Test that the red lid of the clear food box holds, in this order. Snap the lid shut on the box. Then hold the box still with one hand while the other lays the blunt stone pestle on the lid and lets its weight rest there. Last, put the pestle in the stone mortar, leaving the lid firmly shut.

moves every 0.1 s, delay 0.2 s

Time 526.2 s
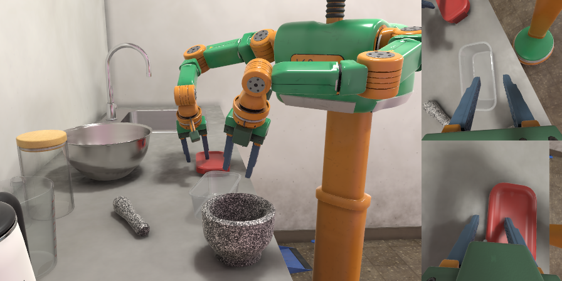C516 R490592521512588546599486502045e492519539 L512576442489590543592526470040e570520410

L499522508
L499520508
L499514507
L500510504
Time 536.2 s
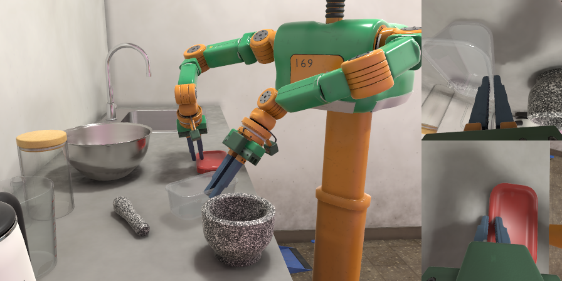C516 R489591521511588546599486503011e492518539 L497583434442579484557526422007e568517411

L500492504500519501500
L500495505501519501500
L501498505501519500500
L502500505500518500500
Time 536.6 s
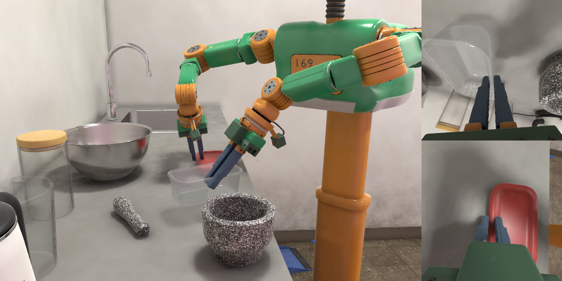C516 R490591521511588546599486503011e492518539 L497578436439579499535526410007e572512407

L502502505500518500500
L502505506500519500500
L502507505500518500500
L502508504500516500500
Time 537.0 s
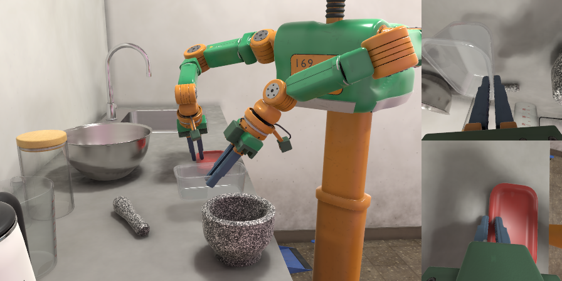C516 R490591521511588546599486503011e492518539 L497579438442580516510527404007e572509406

L502507503500512501500e497505502
L502505503500509501500
L502503502
hold
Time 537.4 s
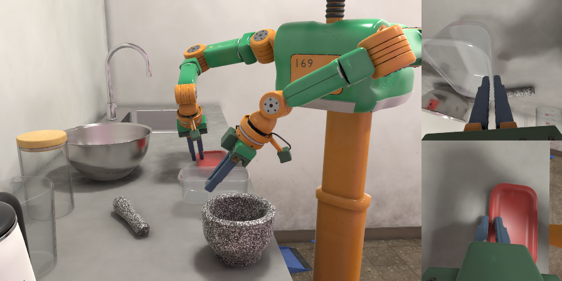C516 R489591521511588546599486503011e492518539 L497582439446579528489526404007e572511407

hold
hold
hold
L502507500
L502514500499500500500
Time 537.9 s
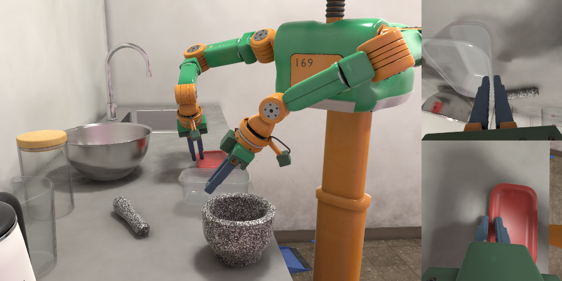C516 R490591521511588546599486503011e492518539 L497583440446579529487526404007e572511407

L502510500
L502503500500500500528
hold
hold
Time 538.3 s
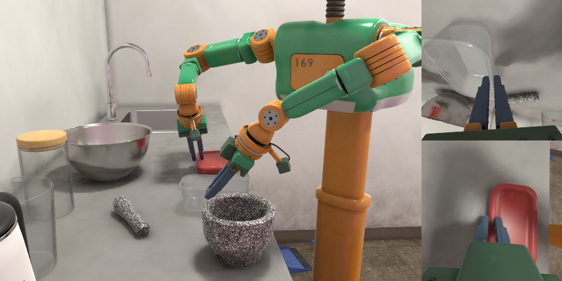C516 R489591521511588546599486503011e492518539 L497587439447580529487526404007e571514408

hold
L503498500
L508489497
L514479494
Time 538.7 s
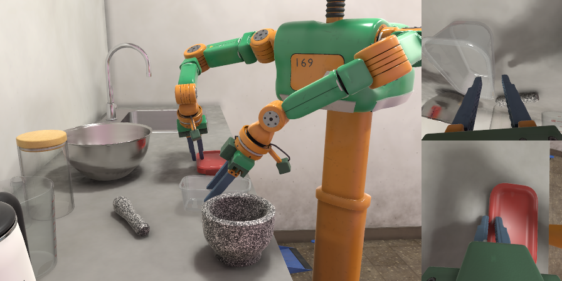C516 R490591521511588546599486503011e492518539 L497587439447580529487526404035e571514407

L517474493
L517475494
L511485497
hold
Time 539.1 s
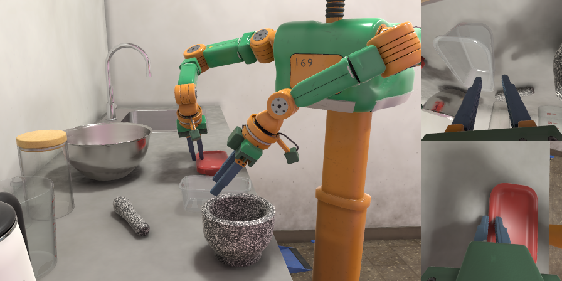C516 R490591521511588546599486503011e492518539 L502578437446579529487526404035e578506403

hold
hold
L503498500501498501500
L504496499503496502500
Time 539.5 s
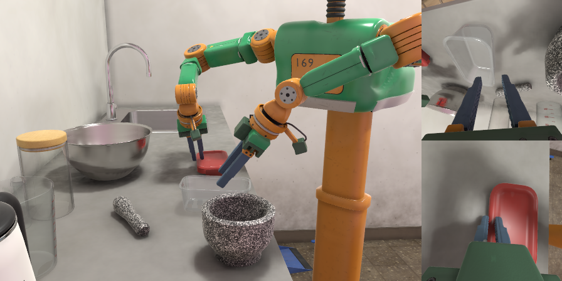C516 R489591521511588546599486503011e492518539 L503576436447580529487526404035e578505402

L505495498506492503500
L505494498509489503500
L506493499511487504500
L507493500512487504500
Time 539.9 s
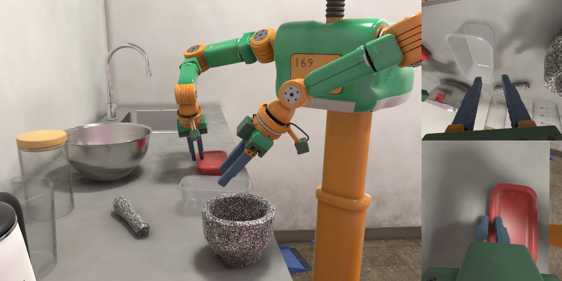C516 R490591521511588546599486503011e492518539 L504574435442576529494532405035e582505401

L508493501513487503500
L508493501513487503500
L508494501514488503500
L509496501514489502500
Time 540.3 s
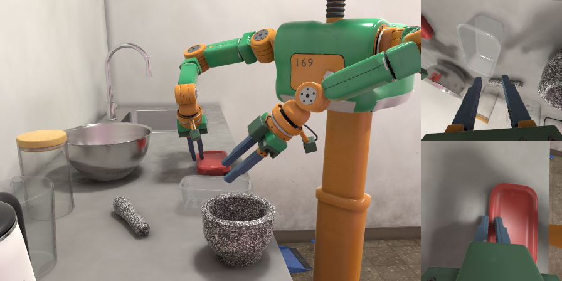C516 R490591521511588546599486503011e492518539 L507571435433568530510549413035e591510397

L509496502515489502500
R501499500 L510496502515489501540
R501495500 L510498502515489500540
R502490500 L510498502515490500539
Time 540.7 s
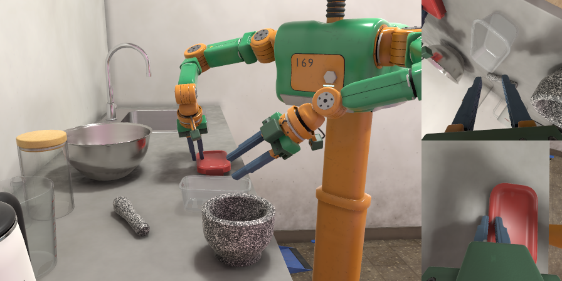C516 R490591521511588546599486503011e492518539 L510569435426559532523566429035e600518396

R503483498500502501500 L511499503515490500500
R503477495500505501500 L511499504515490500500
R504475490500510500500 L511500504516490499500
R506476485501514500500 L510501504516491499500
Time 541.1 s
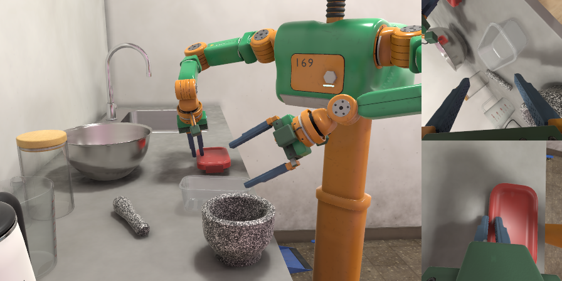C516 R490586520511588545599487501011e492516540 L514568436421553532533580450080e608525398

R507479481501516500500 L510501504516491498500
R508481479501518500500 L510501504516491498500
R508483479501519500500 L510502505516491498500
R508485479501519500500 L511503505516491498500
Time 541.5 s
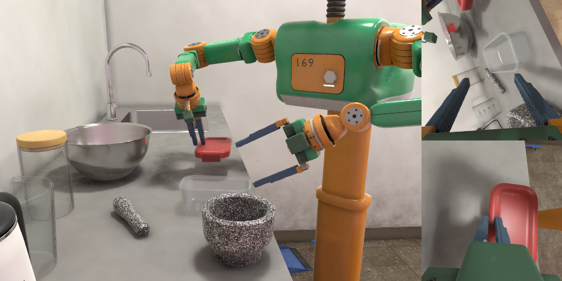C516 R492576513520588542597487480011e490516536 L518568438418547533541588475080e614529400

R508487479500518500500 L511503505516491497500
R508488479500518500500 L510503505515491497500
R507489478500518500500e495497487 L509504505515491497500
R507490478500518500500e495494487 L508505505516491497500
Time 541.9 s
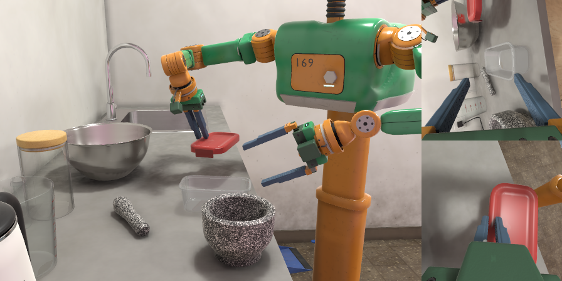C516 R494570504531588535588487454011e488517531 L522570439416543532546589503080e621534404

R507491478500518500500e496493490 L508505504516491497500
R507492479500518500500e497497490 L508505504515491497500
R507494478500519501500 L508505505515491496500
R507495479500518501500 L508505505516491496500e510511515
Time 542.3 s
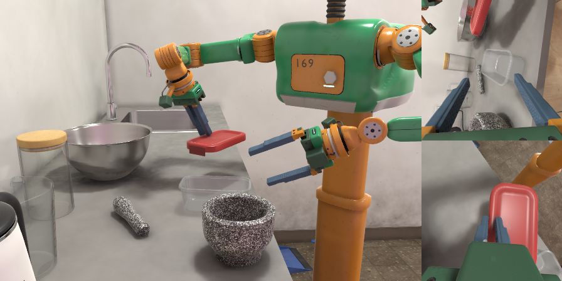C516 R497566494539588526572488432011e486515527 L525572441413540530549582530080e626538408

R506496478500518500500 L507506504516491497500e511512517
R506497478500518500500 L506507504515491497500
R506498478500518500500 L505507504515491497500
R506499478499518500500 L505507504515491497500e508511518
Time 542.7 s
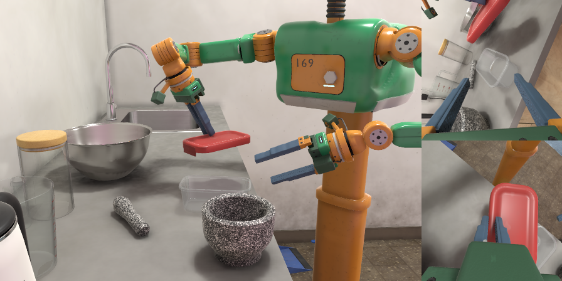C516 R499564484545588515551489415011e485515523 L528574442412538527547570554080e630543415

R506501478499518501500 L505508503515490496500
R506502478500518501500 L504508503515490496500
R506503478500519500500 L503508503515490497500
R506504478500519500500 L503508502515491497500
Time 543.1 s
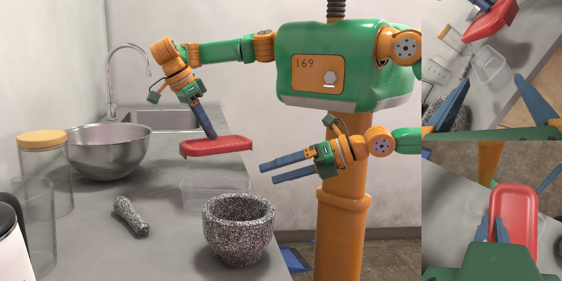C516 R501564474546589503527489404011e485516521 L530578444410538523541552575080e634547423

R505506478499518500500 L502508502515491497500
R505508479499517500500 L501509502516490497500
R505511483500514501500 L500509502516490498500
R503513488500510501500 L500509502515490498500
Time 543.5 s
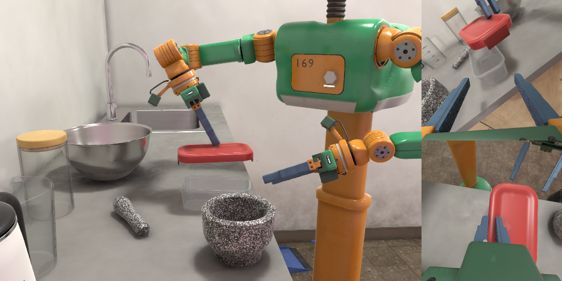C516 R502566464546588491500490401011e485518519 L530581444409538519532531590080e635550430

R502511493499506500500 L500508501514491498500
R502508497499503500500 L499508501513492498500
R501504499 L499506501510493498500
L500504501506495498500
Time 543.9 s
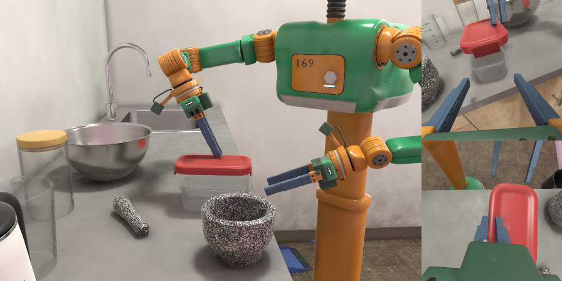C516 R503571460544589485487490401011e485519519 L530585445408537515519509598080e635553437

R501500501 L501502500503498499500
hold
hold
hold
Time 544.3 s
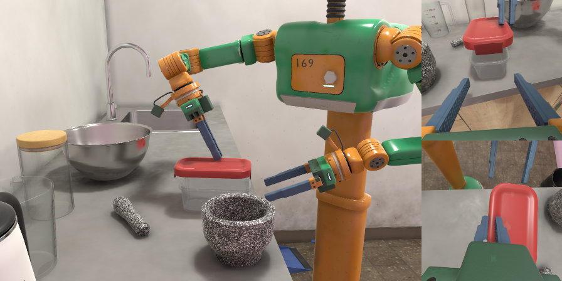C516 R503572460544589485486490401011e485520519 L529587445408538512513500599080e634554439

R504506499501501500500
R506512498502501501500
R505513499
R503511500
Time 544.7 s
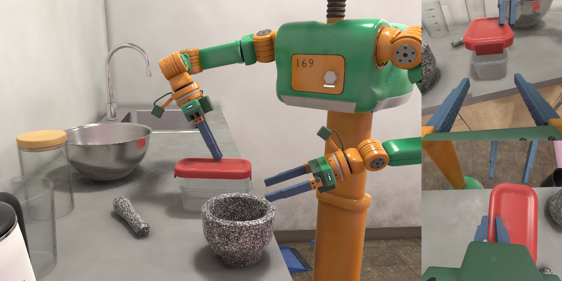C516 R504574459543589485486491401011e485521518 L529587445408538513514500599080e634554439

R502507500
hold
hold
hold
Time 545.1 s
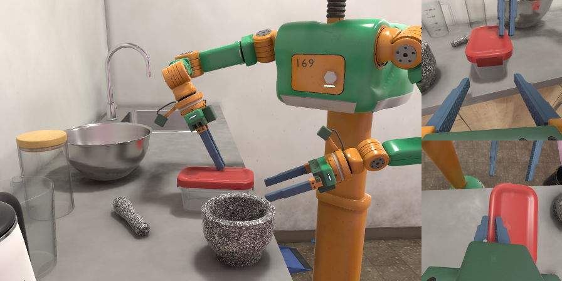C516 R505578459543589486486492401011e486522518 L529587445408538513514500599080e634554439

R500500501
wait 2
R501501501
R501502500
R501503500
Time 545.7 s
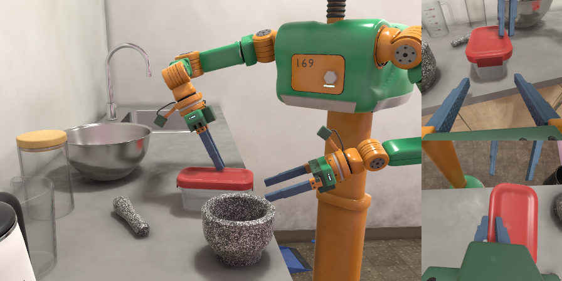C516 R504578459543589486486491401011e486522518 L529587445408538513514500599080e634554439

R501503500
R501504501
R501504501
R501504501
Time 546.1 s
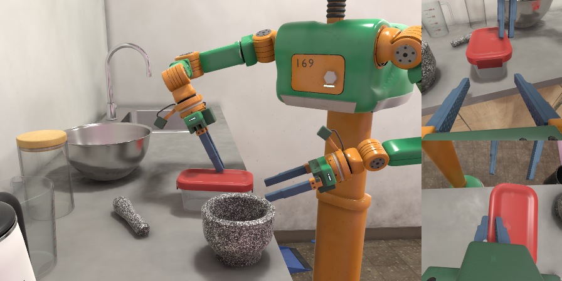C516 R504579459543589486486491401011e486522518 L529587445408538513514500599080e634554439

R501503500
R501502500
hold
R501500500
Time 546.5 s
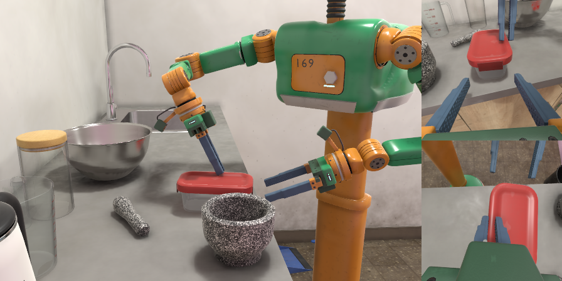C516 R504581459543589486486491401011e486523518 L529587445408538513514500599080e634554439

hold
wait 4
R501500501500500500515
hold
hold
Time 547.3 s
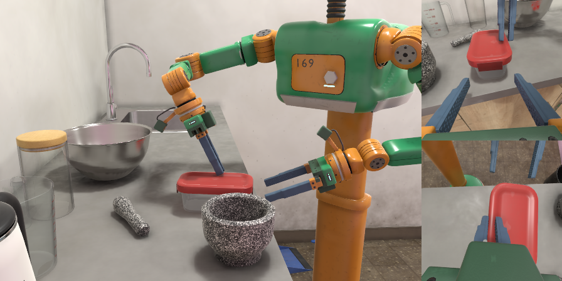C516 R504581459543589486486492401012e486523517 L529587445408538513514500599080e634554439

hold
R502499500
R502495500
R501492498500500500495
R499491492
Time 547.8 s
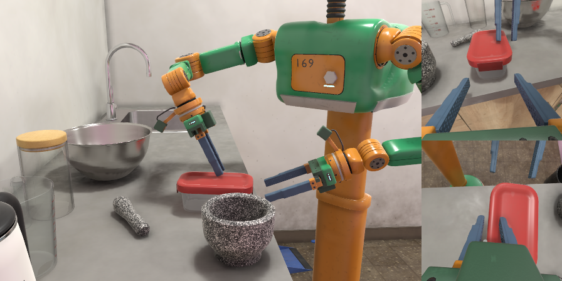C516 R504581459543589486486492401026e486523517 L529587445408538513514500599080e634554439

R497492485500500500495
R496497480
R496503480500500500495
R497505484
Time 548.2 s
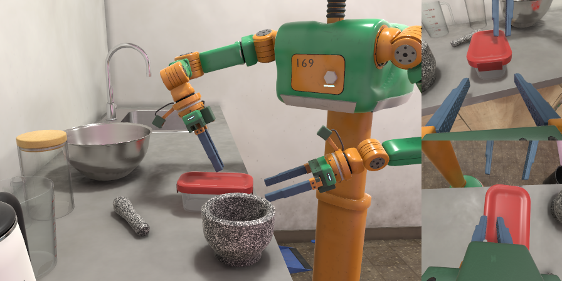C516 R503577455543589486486492401016e485522511 L529587445408538512514500599080e634554439

R498505490500500501497
hold
R501500500499501500497
hold
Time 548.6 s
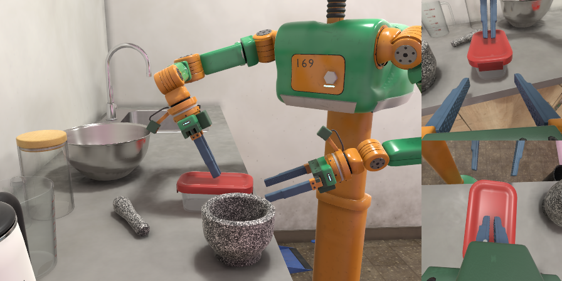C516 R501579448543589487486492401007e486523506 L529587445408538513514500599080e635554439

hold
hold
R501501500
R501502500
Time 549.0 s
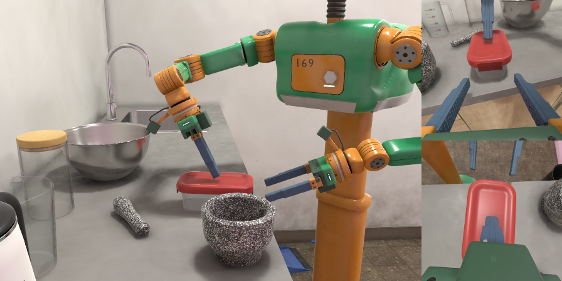C516 R502579449543589486485492401000e486523507 L529587445408538513514500599080e634554439

R501503500
R501504501500499501500
R501505501
R501505501
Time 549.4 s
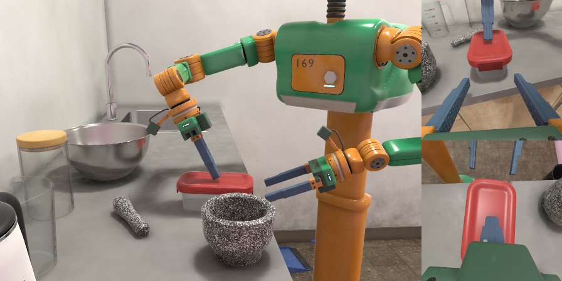C516 R501580448543589486485492401000e486524506 L529587445408538513514500599080e634554439

R501506501
R501508501
R501511501
R501512500
